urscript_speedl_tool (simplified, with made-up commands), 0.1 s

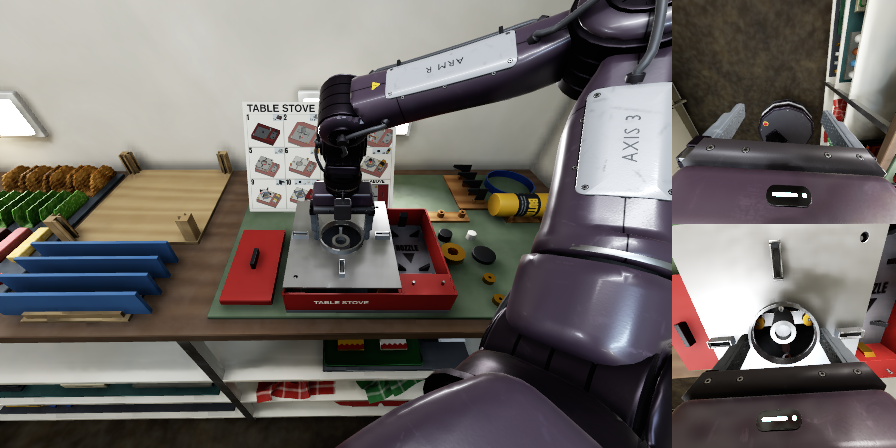R 13 420 420, 0 100 0, 100 0 0, 98. L -538 376 -103, 0 100 0, 16 0 99, 110. Base. Head -36 43. Camera 539, 0 68 73, 100 0 0

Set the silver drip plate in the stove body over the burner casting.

right: speedl(in_tool([0.000, 0.000, 0.024, 0.00, 0.00, 0.00]), a=5)
right: rq_move(52)
left: speedl(in_tool([0.000, 0.000, 0.000, 0.00, 0.00, 0.00]), a=5)
left: rq_move(0)
set_base([0.000, 0.000, 0.00])
set_head([0.00, 0.00])
